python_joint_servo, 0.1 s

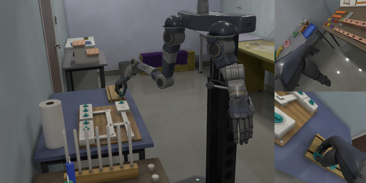R joints 74 20 1 79 32 -80 -61, 290 -590 44, 0 0 -100, 97 -26 0, 6, tips 15 36 124, 24 58 125, 6 57 125, -10 42 58, -22 41 53. L joints 105 27 -49 119 16 -99 16, 267 538 216, 0 0 -100, -50 -87 0, 96, tips 15 12 123, 21 -106 124, 4 -106 125, -13 -107 122, -28 -104 102. Torso joints 652. Base. Camera 1021 1361 772, -38 -87 -33, -91 42 -6
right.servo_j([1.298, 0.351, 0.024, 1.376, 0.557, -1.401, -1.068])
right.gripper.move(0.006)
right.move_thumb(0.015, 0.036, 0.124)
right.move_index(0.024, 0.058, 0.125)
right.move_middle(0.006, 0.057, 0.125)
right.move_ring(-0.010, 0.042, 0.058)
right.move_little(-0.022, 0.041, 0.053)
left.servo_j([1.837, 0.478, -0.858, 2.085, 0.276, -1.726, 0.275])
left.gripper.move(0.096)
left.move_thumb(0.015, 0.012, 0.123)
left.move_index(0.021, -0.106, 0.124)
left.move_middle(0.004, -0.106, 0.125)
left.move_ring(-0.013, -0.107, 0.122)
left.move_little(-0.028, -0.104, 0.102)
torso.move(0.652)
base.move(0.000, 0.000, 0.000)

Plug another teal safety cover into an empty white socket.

right.servo_j([1.298, 0.364, 0.025, 1.408, 0.553, -1.440, -1.045])
right.gripper.move(0.000)
right.move_thumb(0.016, 0.052, 0.118)
right.move_index(0.022, 0.050, 0.122)
right.move_middle(0.005, 0.049, 0.121)
right.move_ring(-0.010, 0.043, 0.057)
right.move_little(-0.022, 0.042, 0.051)
